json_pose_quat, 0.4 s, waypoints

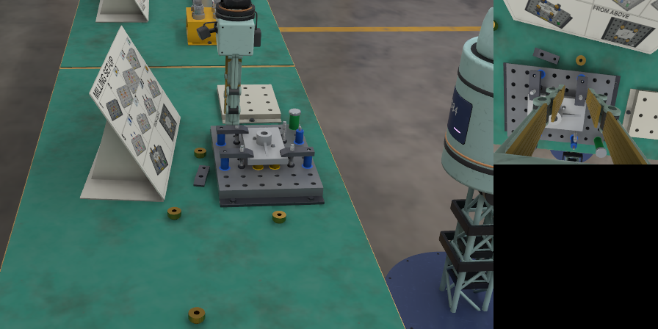R 742 54 124, 1 0 -100, -2 -100 0, 50. Camera 902 1644 904, -11 -86 -50, -99 11 3
{"arm": {"position": [0.742, 0.054, 0.124], "rotation": [0.000, -1.000, 0.012, -0.004], "gripper": 0.050}}

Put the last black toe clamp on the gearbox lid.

{"arm": {"position": [0.794, 0.116, 0.117], "rotation": [-0.001, -0.997, 0.074, -0.003], "gripper": 0.094}}
